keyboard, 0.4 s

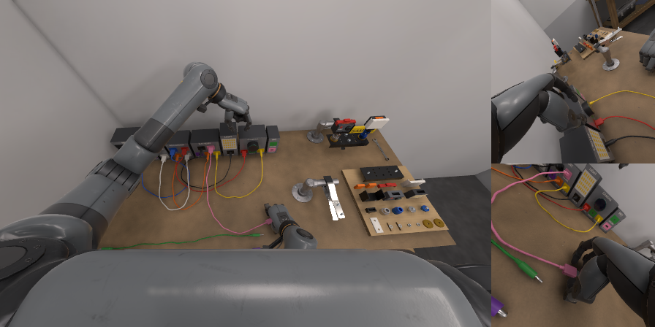R 103 667 152, -3 100 4, -18 -5 98, 17, tips 17 23 107, 26 69 109, 6 44 75, -13 40 66. L -24 457 449, 4 100 -3, -100 4 -9, 13, tips 25 -24 124, 26 -71 124, 6 -35 77, -12 -33 68. Base. Head 0 58. Camera 1486, 0 85 53, 100 0 0

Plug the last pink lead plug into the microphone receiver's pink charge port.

R> x9 thumb 0 3 0 index 0 -7 0 L> x1
